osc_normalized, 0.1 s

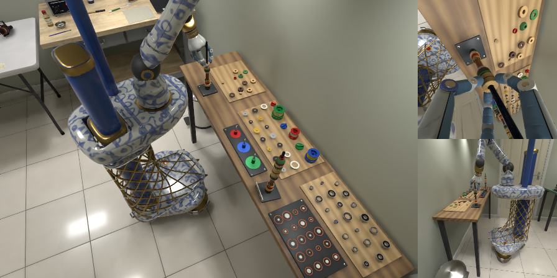R 404 69 957, 17 -38 -91, 39 -82 41, 27, tips 0 -17 144, 21 12 147, -20 13 147. Base. Camera -251 -774 1760, 37 46 -81, 77 -63 -1

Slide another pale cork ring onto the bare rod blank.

[0.000, 0.000, 0.000, 0.000, 0.000, 0.000, 0.59, 0.000, 0.000, 0.000, 0.000, 0.000, 0.000, 0.000, 0.000, 0.000, 0.000, 0.000, 0.000]
